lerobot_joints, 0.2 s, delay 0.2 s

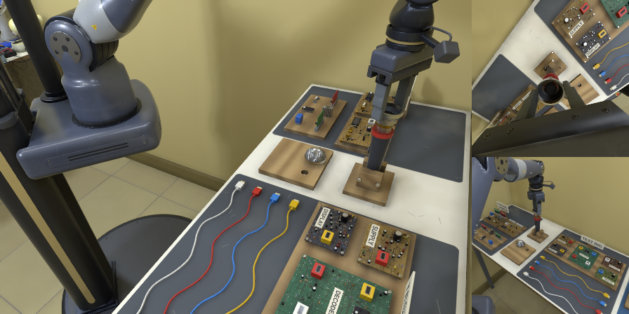R joints 34 61 42 0 77 -135, 579 -349 198, 0 -1 -100, -98 -19 0, 52. Torso joints 527. Base. Camera 131 -755 515, 25 75 -61, 93 -35 -6
{"j1.pos": 33.8, "j2.pos": 60.6, "j3.pos": 42.2, "j4.pos": -0.3, "j5.pos": 76.9, "j6.pos": -134.7, "grip.pos": 47, "t1.pos": 526.5, "forward.pos": 0.0, "left.pos": 0.0, "turn_left.pos": 0.0}

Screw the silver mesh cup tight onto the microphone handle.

{"j1.pos": 33.8, "j2.pos": 61.2, "j3.pos": 42.8, "j4.pos": -0.3, "j5.pos": 75.7, "j6.pos": -134.7, "grip.pos": 42, "t1.pos": 526.6, "forward.pos": 0.0, "left.pos": 0.0, "turn_left.pos": 0.0}
